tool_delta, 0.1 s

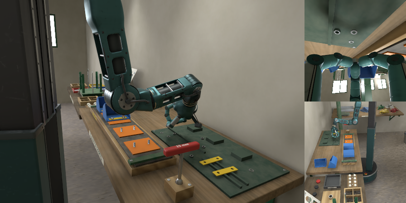R 86 313 828, -51 74 44, -84 -34 -41, 7, tips 0 -14 136, 14 8 136, -5 3 135. Base. Camera 1242, 1 26 97, 100 -4 0

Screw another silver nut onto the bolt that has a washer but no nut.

R467549528489505486493t500503498i496497497m502499499 B500500500
